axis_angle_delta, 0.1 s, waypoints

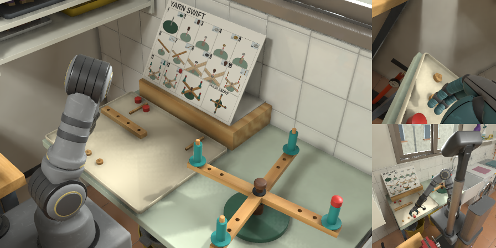R 294 298 44, 0 -1 -100, 31 95 -1, 39, tips 12 14 105, 17 65 106, 3 65 105. Base. Camera -266 -717 991, 57 55 -61, 70 -72 0

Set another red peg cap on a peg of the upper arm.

position: 0.1 0.2 -2.2; rotation: 0.97 -0.04 -0.22 0.7; gripper: 2.7; thumb: 0.0 0.6 0.0; index: 0.0 -0.6 0.0; middle: 0.0 -0.5 0.0
base: 0.0 0.0 -0.1
